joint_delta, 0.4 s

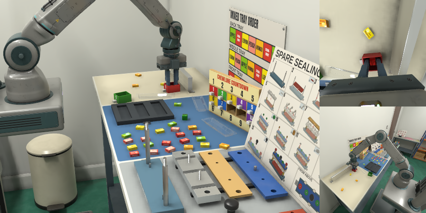R joints 0 46 17 93 -17 44 -73, 607 118 27, 0 1 -100, 99 13 0, 22. Torso joints 504. Base. Camera 206 -1472 558, 20 91 -36, 97 -22 -3

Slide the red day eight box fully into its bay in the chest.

R482458473528529489602500 B500500500
